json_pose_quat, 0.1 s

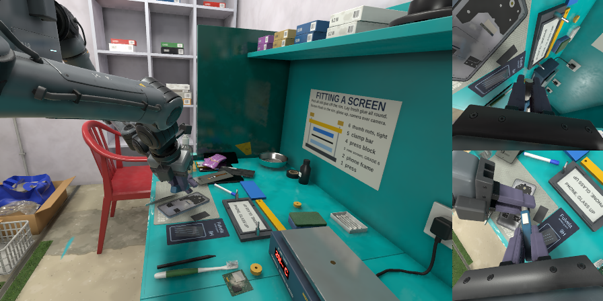R 420 -127 884, 22 45 -87, 90 -45 0, 17. L 454 -69 844, 64 -54 -54, 64 0 77, 15. Base. Camera 405 -738 1185, 22 92 -31, 98 -21 4
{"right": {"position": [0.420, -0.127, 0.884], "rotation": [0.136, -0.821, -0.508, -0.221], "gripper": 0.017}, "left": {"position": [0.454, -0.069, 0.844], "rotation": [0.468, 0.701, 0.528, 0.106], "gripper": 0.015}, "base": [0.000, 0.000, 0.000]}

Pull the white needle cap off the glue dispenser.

{"right": {"position": [0.420, -0.128, 0.884], "gripper": 0.000}, "left": {"position": [0.463, -0.048, 0.836], "rotation": [0.466, 0.701, 0.529, 0.108], "gripper": 0.000}}
